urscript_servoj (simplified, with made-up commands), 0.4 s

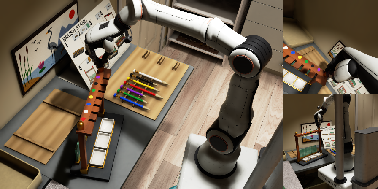R joints 22 -3 101 6 59 -55, 588 -128 1243, 0 0 -100, 99 12 0, 0, tips 22 59 176, 33 70 178, 9 70 176, -14 58 85, -30 58 77. Torso joints 576. Base. Camera 221 838 2159, 13 -67 -73, -96 -26 7
servoj([0.3922, -0.0561, 1.7663, 0.1110, 1.0349, -0.9524])
rq_move(255)
set_thumb([0.022, 0.059, 0.176])
set_index([0.033, 0.070, 0.178])
set_middle([0.009, 0.070, 0.176])
set_ring([-0.014, 0.058, 0.085])
set_little([-0.030, 0.058, 0.077])
set_torso([0.576])
set_base([0.000, 0.000, 0.0000])

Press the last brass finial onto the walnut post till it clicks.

servoj([0.3934, -0.0531, 1.7709, 0.1090, 1.0436, -0.9539])
set_thumb([0.022, 0.065, 0.174])
set_index([0.032, 0.068, 0.177])
set_middle([0.009, 0.069, 0.177])
set_ring([-0.014, 0.058, 0.087])
set_little([-0.030, 0.057, 0.079])
set_torso([0.575])
